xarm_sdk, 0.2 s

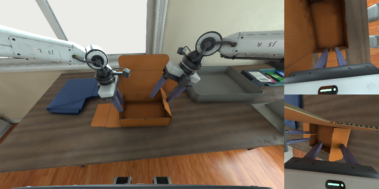R 446 -89 939, -1 42 -91, 2 -91 -42, 80. L 437 109 883, -1 -14 -99, -100 -3 1, 32. Base. Head 0 47. Camera 148 -1 1277, 68 0 -73, 0 -100 0
right.set_servo_cartesian([446.0, -89.1, 939.2, -155.2, 0.0, 1.2])
right.set_gripper_position(534)
left.set_servo_cartesian([436.5, 108.8, 883.1, 179.3, -7.9, -87.9])
left.set_gripper_position(213)
base.move(0.0, 0.0, 0.0)
head.move(-0.1, 47.0)

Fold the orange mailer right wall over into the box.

right.set_servo_cartesian([446.0, -81.3, 931.1, -154.2, 0.0, 1.2])
right.set_gripper_position(468)
left.set_servo_cartesian([439.1, 109.0, 875.9, 180.0, -8.1, -88.0])
left.set_gripper_position(210)
base.move(0.1, 0.0, 0.0)
head.move(-0.2, 46.8)
